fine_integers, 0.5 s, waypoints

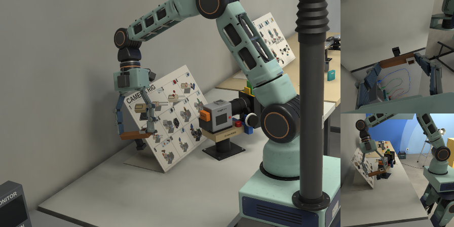R 494 62 253, -22 36 -91, -98 -8 21, 104. Base. Camera -418 1164 870, 53 -76 -38, -84 -54 -10
49378,6198,25342,-21426,20543,6328,10370,0,0,0

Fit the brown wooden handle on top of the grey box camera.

48108,7107,29210,-27017,12268,7021,9292,-10,34,0
